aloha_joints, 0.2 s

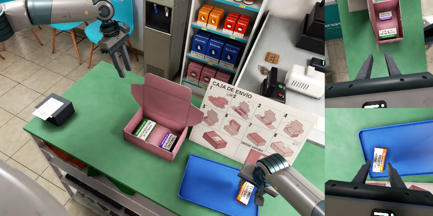R joints 87 66 -112 109 -110 59 -125, 568 -430 50, 21 -1 -98, 10 99 1, 54. L joints 99 38 -97 83 -72 77 -46, 694 195 258, 1 -28 -96, -100 -2 0, 40. Torso joints 838. Base. Camera 83 -267 888, 60 27 -75, 47 -88 6
[1.719, 0.669, -1.700, 1.449, -1.248, 1.343, -0.807, 0.31, 1.519, 1.160, -1.952, 1.900, -1.922, 1.036, -2.179, 0.42, 0.838, 0.000, 0.000, 0.000]

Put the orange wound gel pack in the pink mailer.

[1.719, 0.669, -1.700, 1.448, -1.248, 1.344, -0.808, 0.31, 1.470, 1.142, -1.962, 1.877, -1.970, 0.991, -2.161, 0.42, 0.838, 0.000, 0.000, 0.000]
